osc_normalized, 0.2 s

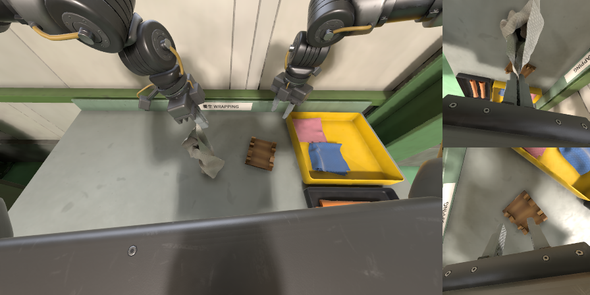R 501 -258 211, 0 0 -100, -79 -61 -1, 40. L 409 19 279, -1 -37 -93, 100 -9 2, 2. Base. Head -5 58. Camera 119 -6 602, 53 -5 -85, -9 -100 0

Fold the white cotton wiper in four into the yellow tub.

[0.000, 0.000, 0.000, 0.000, 0.000, 0.000, 0.27, 0.026, 0.054, 0.185, -0.083, 0.007, -0.007, 0.99, 0.000, 0.000, 0.000, 0.000, 0.000]
